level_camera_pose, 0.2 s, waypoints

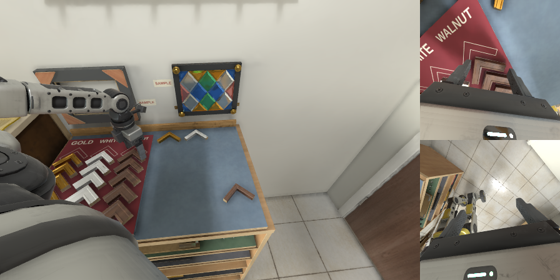R 440 185 -107, 0 100 0, 82 0 -57, 110. L -277 483 463, 0 100 0, 78 0 -63, 81. Base. Head 35 43. Camera 545, 0 68 73, 100 0 0
R610546223500600500582500443110 L431621366500600500578500437081 B500500500 E500500

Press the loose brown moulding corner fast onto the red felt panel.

hold
